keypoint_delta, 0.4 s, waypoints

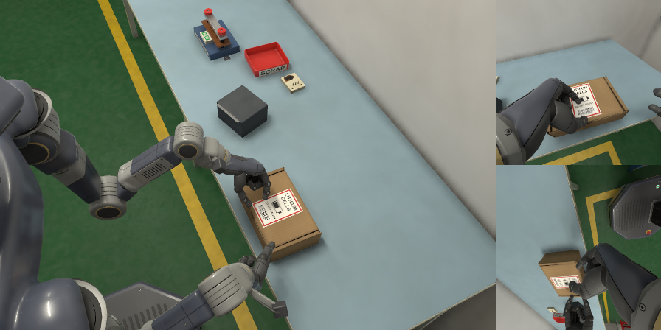R 44 897 378, 45 28 85, -13 96 -25, 17, tips 15 24 124, 15 70 125, 7 43 74, -10 41 66, -21 39 60. L 17 915 532, 23 87 -44, -89 0 -46, 17, tips 15 -25 124, 15 -69 126, 6 -43 74, -10 -40 66, -22 -39 59. Base. Camera 1032, 0 82 57, 100 1 0

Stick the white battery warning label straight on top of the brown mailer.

R500500500500496501499505499t501501501i500500500m500500500r500500500l500500500 L441457551495499498503499502t500503500i500497500m500500500r500500500l501500500 B500500500
